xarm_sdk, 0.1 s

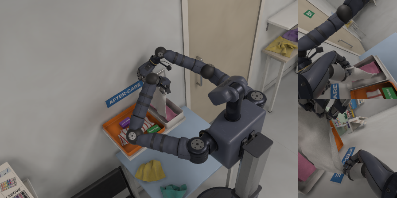R 690 71 589, 45 4 -89, -10 99 0, 0, tips 17 41 123, 21 56 126, 4 53 124, -13 50 122, -27 53 109. L 494 71 609, 24 3 -97, -14 99 0, 0, tips 16 -42 123, 21 -57 125, 4 -56 124, -12 -52 122, -27 -54 109. Base. Camera -460 776 1763, 60 -37 -71, -63 -77 -13
right.set_servo_cartesian([689.8, 70.5, 588.6, -179.9, 27.0, -174.2])
right.set_gripper_position(0)
right.move_thumb(17.4, 40.7, 123.1)
right.move_index(20.9, 56.4, 125.7)
right.move_middle(3.7, 53.2, 124.1)
right.move_ring(-12.7, 50.2, 121.9)
right.move_little(-27.0, 52.6, 109.5)
left.set_servo_cartesian([493.7, 71.2, 608.7, 179.9, 13.9, -172.1])
left.set_gripper_position(0)
left.move_thumb(16.2, -41.7, 122.8)
left.move_index(21.1, -57.0, 125.1)
left.move_middle(4.3, -56.0, 124.3)
left.move_ring(-12.5, -52.1, 121.9)
left.move_little(-27.4, -53.5, 109.4)
base.move(0.0, 0.0, 0.0)

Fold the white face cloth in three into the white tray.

right.set_servo_cartesian([689.9, 70.7, 588.6, -179.9, 27.0, -174.1])
right.set_gripper_position(3)
right.move_thumb(16.1, 48.7, 120.1)
right.move_index(20.1, 49.9, 123.1)
right.move_middle(3.8, 52.5, 123.7)
right.move_ring(-12.7, 50.1, 121.9)
left.set_servo_cartesian([493.6, 71.2, 608.9, 179.9, 14.0, -172.1])
left.move_thumb(16.5, -47.8, 120.7)
left.move_index(20.6, -51.3, 123.1)
left.move_middle(4.3, -55.6, 124.3)
left.move_ring(-12.4, -52.3, 121.7)
left.move_little(-27.5, -53.4, 109.3)
